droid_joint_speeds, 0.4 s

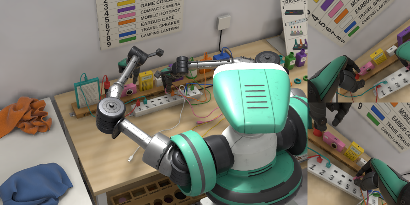R joints 106 17 -102 77 62 -64 70, 647 -4 88, 0 0 -100, 100 -1 0, 0, tips 14 37 125, 16 56 126, 7 45 63, -10 42 56, -22 42 51. L joints 111 35 -97 79 71 -65 49, 678 146 171, 0 1 -100, -100 1 0, 14, tips 15 -26 124, 15 -67 125, 7 -43 74, -10 -40 66, -22 -39 59. Torso joints 199. Base. Camera -654 649 1324, 67 -31 -67, -41 -91 1

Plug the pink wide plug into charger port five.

[-0.03, 0.02, -0.01, 0.04, -0.09, 0.03, 0.15, 1.00, 0.000, 0.000, 0.000, 0.000, 0.000, 0.000, 0.000, 0.000, 0.000, 0.000, 0.000, 0.000, 0.000, 0.000, 0.000, 0.00, 0.00, 0.00, 0.00, 0.00, 0.00, 0.00, 0.86, 0.000, 0.000, 0.000, 0.000, 0.000, 0.000, 0.000, 0.000, 0.000, 0.000, 0.000, 0.000, 0.000, 0.000, 0.000, 0.000, 0.000, 0.000, 0.000]
